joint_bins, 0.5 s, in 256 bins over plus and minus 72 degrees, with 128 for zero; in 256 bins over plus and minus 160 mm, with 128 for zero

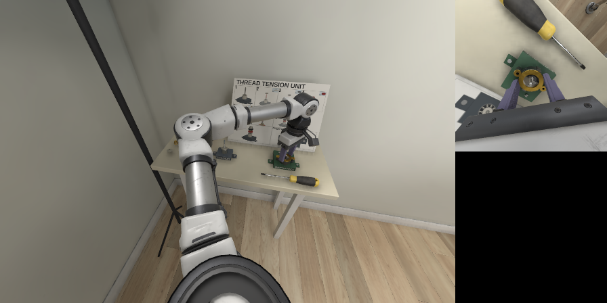R joints -21 102 88 93 77 92 71, 724 -235 49, 0 0 -100, -61 79 1, 49. Torso joints 538. Base. Head 1 42. Camera 253 2 496, 74 1 -67, 2 -100 0

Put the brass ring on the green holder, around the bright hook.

128 128 128 129 129 127 127 138 128 128 128 128 128 128
